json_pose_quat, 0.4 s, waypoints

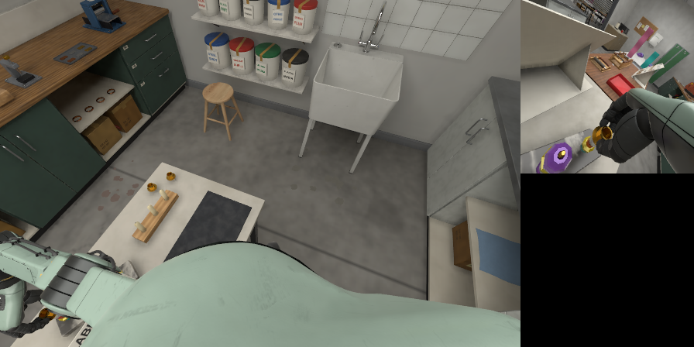R 349 577 144, 0 0 -100, -89 45 0, 22, tips 20 35 149, 31 76 150, 8 75 150, -14 49 71. Base. Camera 98 -22 953, 53 -18 -83, -32 -95 0
{"arm": {"position": [0.349, 0.577, 0.144], "rotation": [0.002, 0.526, -0.851, 0.000], "gripper": 0.022, "thumb": [0.020, 0.035, 0.149], "index": [0.031, 0.076, 0.150], "middle": [0.008, 0.075, 0.150], "ring": [-0.014, 0.049, 0.071]}, "base": [0.000, 0.000, 0.000]}

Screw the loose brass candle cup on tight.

{"arm": {"position": [0.349, 0.577, 0.145], "rotation": [0.002, 0.414, -0.910, 0.001], "gripper": 0.007, "thumb": [0.020, 0.042, 0.147], "index": [0.031, 0.072, 0.149], "middle": [0.008, 0.072, 0.149], "ring": [-0.014, 0.052, 0.068]}}
